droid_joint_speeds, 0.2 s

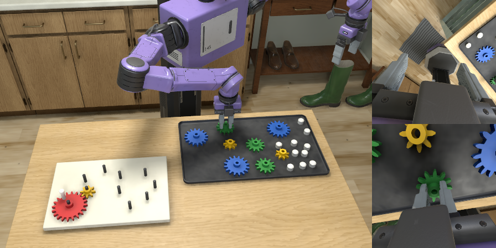R joints 111 59 60 133 -63 -89 135, 370 -187 898, 0 0 -100, -62 -79 0, 22. L joints 147 20 30 79 -3 -96 53, 556 211 1125, 0 0 -100, 0 -100 0, 94. Torso joints 731. Base. Camera 1094 -1007 1912, -55 48 -68, 66 75 -1

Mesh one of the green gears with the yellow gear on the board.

[0.06, 0.01, 0.02, 0.01, 0.09, -0.05, 0.00, 1.00, 0.00, 0.00, 0.00, 0.00, 0.00, 0.00, 0.00, 0.00, 0.000, 0.000, 0.000, 0.00]
